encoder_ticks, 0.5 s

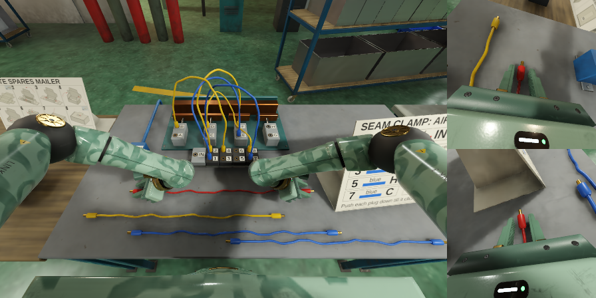R joints 76 22 -121 93 115 -140 48, 382 -283 15, -1 -81 -58, -100 1 -1, 29. L joints 81 21 -129 94 112 -131 44, 381 297 16, 1 82 -57, 100 0 1, 29. Torso joints 392. Base. Head 0 52. Camera 124 0 572, 62 0 -78, 0 -100 0
2912,2302,673,3101,3352,455,2599,29,2968,2291,584,3119,3323,562,2547,29,392,0,0,2048,2049,2635

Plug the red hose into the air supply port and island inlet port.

2907,2302,673,3095,3340,458,2597,0,2963,2293,590,3111,3318,568,2537,0,392,0,0,2048,2048,2635
